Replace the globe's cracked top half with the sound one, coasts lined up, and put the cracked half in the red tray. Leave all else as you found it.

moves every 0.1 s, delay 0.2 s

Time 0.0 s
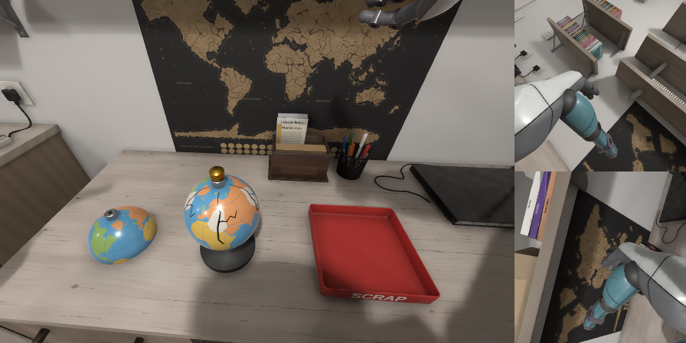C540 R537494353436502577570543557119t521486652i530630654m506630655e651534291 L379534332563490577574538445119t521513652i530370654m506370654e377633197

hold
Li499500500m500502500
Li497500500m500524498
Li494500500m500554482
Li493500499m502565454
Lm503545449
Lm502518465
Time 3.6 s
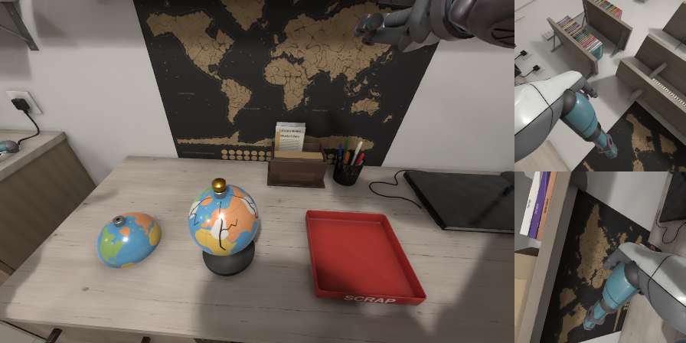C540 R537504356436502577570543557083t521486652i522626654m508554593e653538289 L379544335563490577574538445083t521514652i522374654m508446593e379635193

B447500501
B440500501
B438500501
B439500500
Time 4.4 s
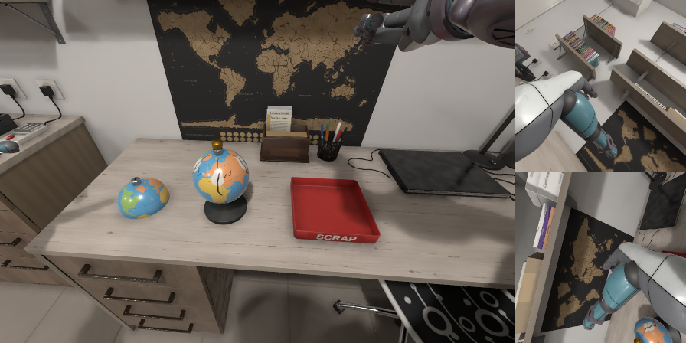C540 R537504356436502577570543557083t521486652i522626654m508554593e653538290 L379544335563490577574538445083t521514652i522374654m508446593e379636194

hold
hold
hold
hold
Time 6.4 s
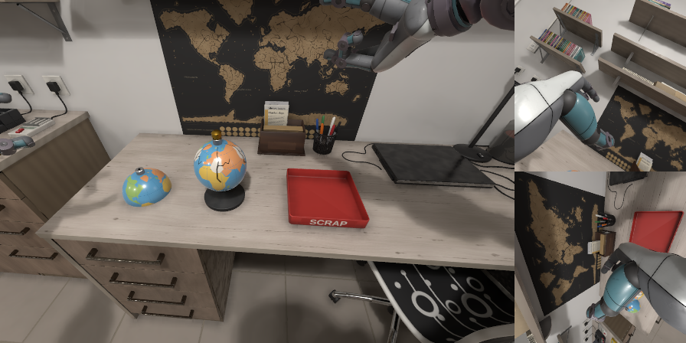C540 R533511364423494564529585543058t522503653i522608655m508554593e658543282 L384545341568516571555553436057t522496653i522392655m508446593e358614191

R494510505482491528500t500511500i500489500 L509500513497506518500t500489500i500511500e481469516
R494510505482491528500t500510500i500495500 L509501513497506518500t500490500i500505500
R492512505483491528500t500509500i500496500 L509501513498507518500t500491500i500504500
R491513505483492529500t500508499i501489498m500500499 L509500513498507518500t500492499i501511498m500500499
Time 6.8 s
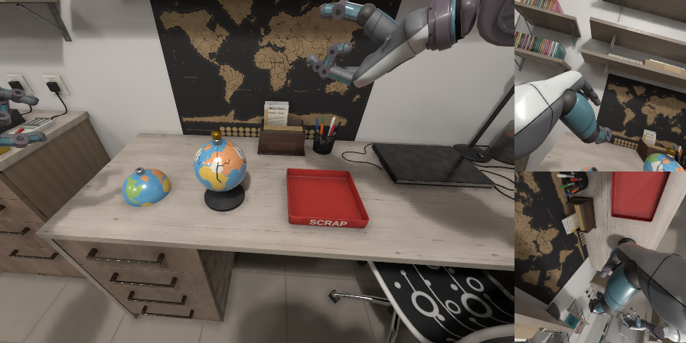C540 R530515366420478556487597520037t522517653i522595655m508554593e662546274 L388547347567538564534561429037t522483653i522405655m508446593e347599195

R489517505482494529500t500498500i500499500m500501500 L509500512498507518500t500502500i500501500m500499500
R487519505482495529500t500499500i500501500 L509500512499507518500t500501500i500499500m500500501
R484521505481497528500t501507499i501494499m500500499 L509501512500508518500t500493499i500506499m500500499
R481523506480498527500t501523495i503478495m500500496 L510501512500508518500t502477495i503522495m500500496
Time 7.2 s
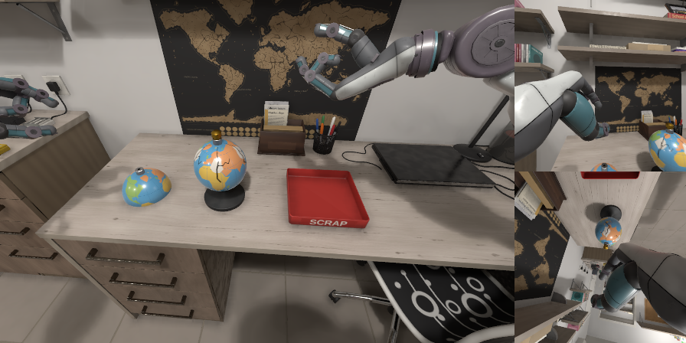C540 R526520368427461556448585492025t522526653i522587654m508554592e663551272 L391548352560557556509565424024t522474653i523413654m508446592e343590204

R477522507479500527500t499500500i500501500m500500501 L509501512499508518500t500500501i500498500m500500501
R476520507479502525500t499492502i498511502m500500502 L509501512499508518500t499508502i498489502m500500502
R477515506480503521500 L508500510500507515500
R479511506481504517500 L508500508500506513500
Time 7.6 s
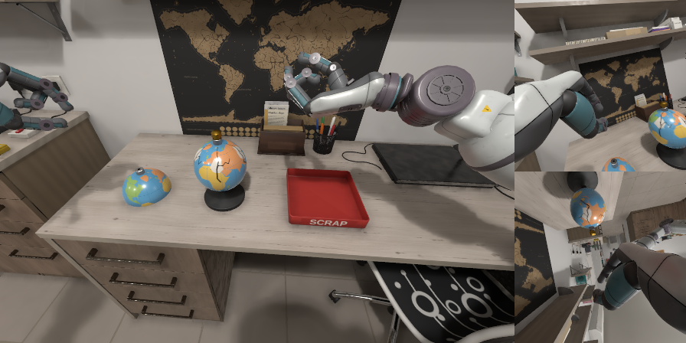C540 R519528371444452567420552470008t522538651i524577652m509555590e659564275 L395549357549572549483563425007t523462651i524423652m509446591e342585216

R480509505482504515500 L507501507500506512500
R483507505483504513500e493480518 L506500507501506511500
R484507506483504510500e491485518 L505501507501505510500
R484506506484504509500e491486518 L505501507500505510500
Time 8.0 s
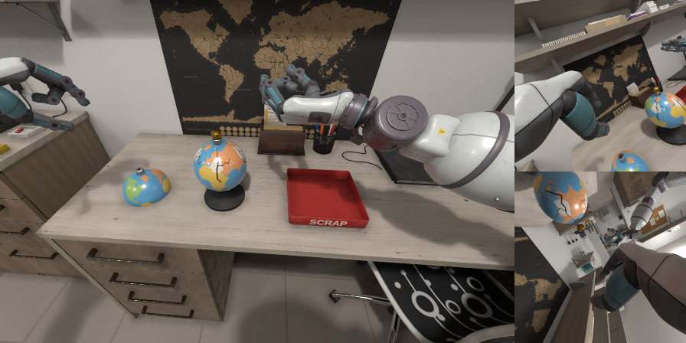C540 R511533375460460583408519465026t521526653i522590654m509554593e655563283 L398550360538581544463557427025t521474653i522410654m509446593e342582226

R481506506481505510500e487487522 L507501507500506511500
R477507507476507511500 L509502509500507514500
R473508507472509511500 L509502511500508516500
R472508506471511511500 L509501511500510516500
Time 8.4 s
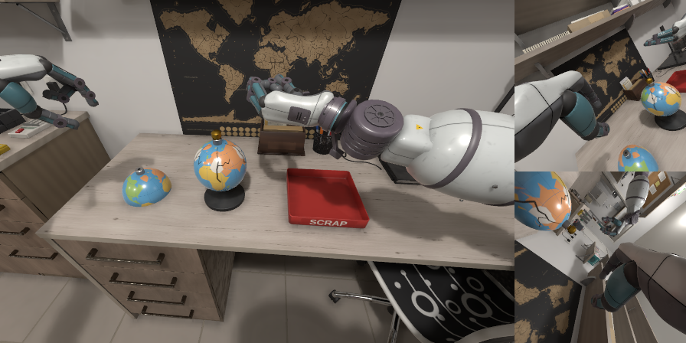C540 R504537378470477593405496469026t521526653i522590654m509554593e650557291 L400550363529586542448551431026t521474653i522410654m509446593e344580234

R473507504470512510500 L510502511500510516500
R475506502470514509500 L510502511500510517500
R478505500470515509500e463482534 L511502511500510517500
R480505500471516509500 L510502511500511516500
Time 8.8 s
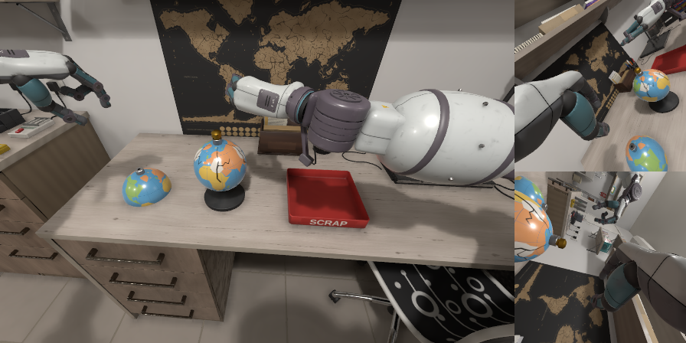C540 R493542381485514598405471490026t521526653i522590654m509554593e638551306 L403552368514591539429537440026t521474653i522410654m509446593e347576246

R482503500471517509500 L510502510500511516500
R483503500472518510500 L509502510500510516500
R484502501473518511500e460489524 L509502509500508514500
R485503501473518511500 L508502507500507511500
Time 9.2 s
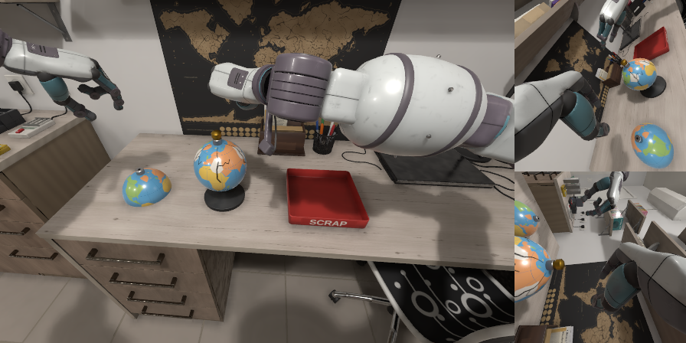C540 R485546381502553585411462526026t521526653i522590654m509554593e621545319 L407553372498592539414518452026t521474653i522410654m509446593e351571257

R486504501474518511500 L505501505500505508500
R485504501474519511500 L503500504500504505500
R485506502474518510500e466498514 L502501502500502503500
R486507502475517509500e471498511
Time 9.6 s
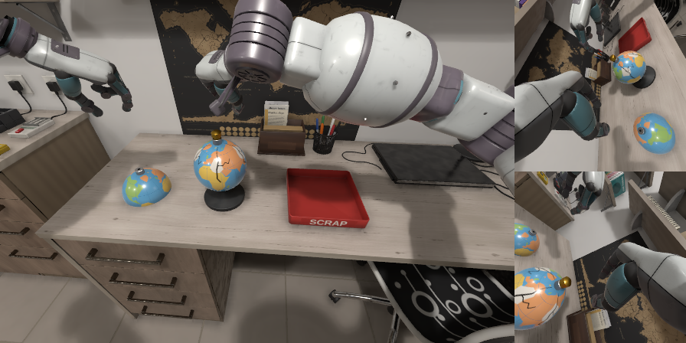C540 R479549379509583555428467561026t521526653i522590654m509554593e605542328 L409553375486591540408502462026t521474653i522410654m509446593e354567264

R488507501478516508500e475501509 L500500500
R490506500480514507500e480497507
R492505501484511506500e488497504
R494503501489507505500
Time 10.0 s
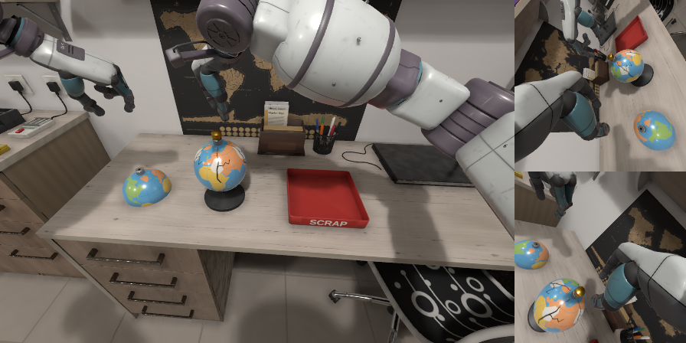C540 R473553378506598519450486585026t521526653i522590654m509555593e592542333 L410554376484590540407500464026t521474653i522410654m509446593e355566265

R496503500494504503500
R498502500497502501500
hold
hold
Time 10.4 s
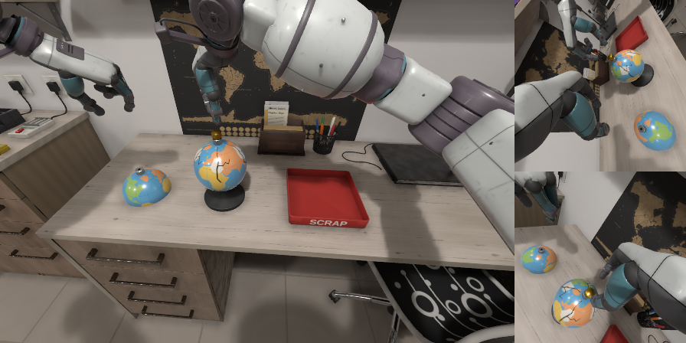C540 R470555378500600501461499592026t521526653i522590654m509555593e588542334 L410554376484590540407500464026t521474653i522410654m509446593e355566265

hold
hold
R501504500
R501510501t500504500i500499500
R501518502i500496500
